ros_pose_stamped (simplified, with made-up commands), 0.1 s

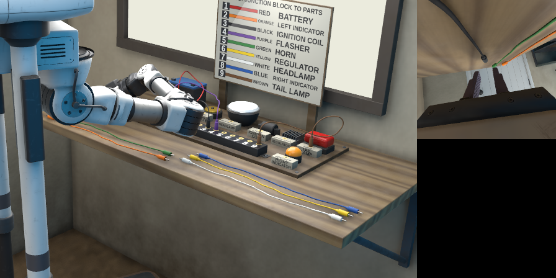R 524 547 45, -57 61 -55, -73 -68 0, 28. Base. Camera -218 -1372 727, 49 80 -36, 86 -51 5
pose: {position: {x: 0.5240, y: 0.5467, z: 0.0447}, orientation: {x: -0.807, y: 0.351, z: 0.436, w: 0.191}}
gripper: {position: 0.0282}
base: {forward: 0.0000, left: 0.0000, turn_left: 0.000}

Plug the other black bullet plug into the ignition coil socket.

pose: {position: {x: 0.5240, y: 0.5466, z: 0.0422}, orientation: {x: -0.807, y: 0.351, z: 0.436, w: 0.190}}
base: {forward: 0.0001, left: 0.0000, turn_left: 0.000}
